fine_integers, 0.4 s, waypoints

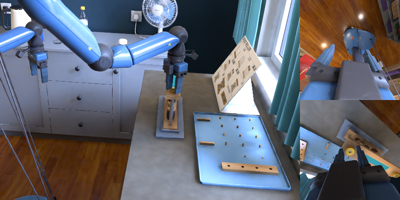R 628 -293 207, 0 0 -100, -5 100 0, 41. L 256 233 144, 0 0 -100, 10 -100 0, 94. Base. Camera -234 -1254 832, 54 70 -47, 80 -59 4
62784,-29307,20701,812,-31401,-7,4095,25627,23291,14427,31335,1566,19,9400,0,0,0

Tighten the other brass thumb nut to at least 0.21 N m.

59856,-29292,23377,700,-32447,394,4095,25601,23295,14437,31334,1566,25,9400,20,-4,0
